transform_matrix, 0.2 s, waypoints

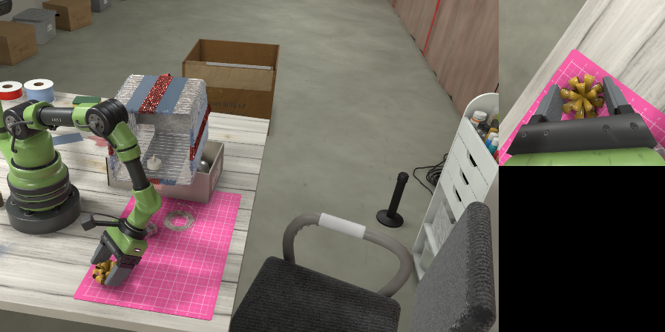R 40 -310 33, -60 -1 -80, -2 100 0, 65. Camera -197 -1031 791, 55 64 -54, 79 -61 8
matrix: -0.797 -0.018 -0.604 0.040 -0.012 1.000 -0.014 -0.310 0.604 -0.004 -0.797 0.033; gripper: 0.065

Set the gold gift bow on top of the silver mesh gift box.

matrix: -0.787 0.115 -0.606 0.045 0.097 0.993 0.062 -0.303 0.610 -0.010 -0.793 0.079; gripper: 0.061
